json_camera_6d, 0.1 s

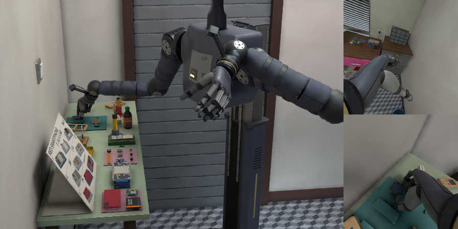R -467 15 2413, -29 92 25, -32 -35 88, 22, tips 16 21 106, 17 72 107, 7 43 74, -10 40 66, -21 39 59. L 51 -29 1236, -78 62 -6, -32 -31 90, 96, tips 15 12 123, 21 -106 124, 4 -106 125, -13 -107 122, -28 -104 102. Base. Camera 872, 0 -94 -35
{"right": {"position": [-0.467, 0.015, 2.413], "rotation": [-0.901, -0.178, -0.396, -0.319, -0.346, 0.882], "gripper": 0.022, "thumb": [0.016, 0.021, 0.106], "index": [0.017, 0.072, 0.107], "middle": [0.007, 0.043, 0.074], "ring": [-0.010, 0.040, 0.066], "little": [-0.021, 0.039, 0.059]}, "left": {"position": [0.051, -0.029, 1.236], "rotation": [-0.537, -0.721, -0.438, -0.315, -0.310, 0.897], "gripper": 0.096, "thumb": [0.015, 0.012, 0.123], "index": [0.021, -0.106, 0.124], "middle": [0.004, -0.106, 0.125], "ring": [-0.013, -0.107, 0.122], "little": [-0.028, -0.104, 0.102]}, "base": [0.000, 0.000, 0.000]}

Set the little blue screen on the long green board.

{"right": {"position": [-0.468, 0.017, 2.414], "rotation": [-0.901, -0.179, -0.396, -0.318, -0.347, 0.882], "gripper": 0.022, "thumb": [0.016, 0.021, 0.106], "index": [0.017, 0.071, 0.107], "middle": [0.007, 0.043, 0.073], "ring": [-0.010, 0.040, 0.066], "little": [-0.021, 0.039, 0.059]}, "left": {"position": [0.051, -0.029, 1.236], "rotation": [-0.536, -0.721, -0.439, -0.316, -0.310, 0.897], "gripper": 0.096, "thumb": [0.015, 0.012, 0.123], "index": [0.021, -0.106, 0.124], "middle": [0.004, -0.106, 0.125], "ring": [-0.013, -0.107, 0.122], "little": [-0.028, -0.104, 0.102]}, "base": [0.000, 0.000, 0.000]}
